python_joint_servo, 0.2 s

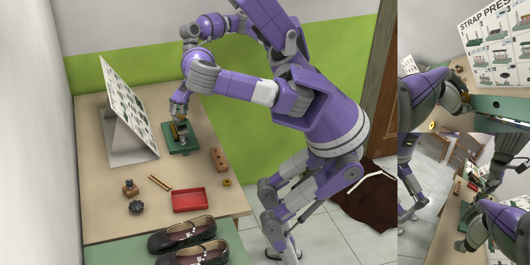R joints 102 72 -66 113 116 -74 -53, 421 -220 142, 0 0 -100, 0 100 0, 49, tips 15 15 124, 24 79 126, 7 79 126, -10 40 66. L joints 143 12 -107 110 85 -102 145, 465 26 158, 0 0 -100, -63 -78 0, 26, tips 15 -26 125, 24 -66 126, 6 -68 126, -10 -40 66. Torso joints 366. Base. Camera 335 1490 1155, 4 -80 -59, -100 -2 -3
right.servo_j([1.787, 1.260, -1.160, 1.966, 2.025, -1.299, -0.930])
right.gripper.move(0.049)
right.move_thumb(0.015, 0.015, 0.124)
right.move_index(0.024, 0.079, 0.126)
right.move_middle(0.007, 0.079, 0.126)
right.move_ring(-0.010, 0.040, 0.066)
left.servo_j([2.488, 0.211, -1.869, 1.924, 1.478, -1.782, 2.522])
left.gripper.move(0.026)
left.move_thumb(0.015, -0.026, 0.125)
left.move_index(0.024, -0.066, 0.126)
left.move_middle(0.006, -0.068, 0.126)
left.move_ring(-0.010, -0.040, 0.066)
torso.move(0.366)
base.move(0.000, 0.000, 0.000)

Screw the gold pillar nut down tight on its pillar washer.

right.servo_j([1.788, 1.260, -1.159, 1.968, 2.024, -1.299, -0.927])
right.move_middle(0.007, 0.080, 0.126)
right.move_ring(-0.010, 0.040, 0.065)
left.servo_j([2.504, 0.312, -1.872, 2.062, 1.328, -1.651, 2.268])
left.gripper.move(0.009)
left.move_thumb(0.016, -0.038, 0.121)
left.move_index(0.023, -0.058, 0.124)
left.move_middle(0.006, -0.060, 0.123)
left.move_ring(-0.010, -0.040, 0.064)
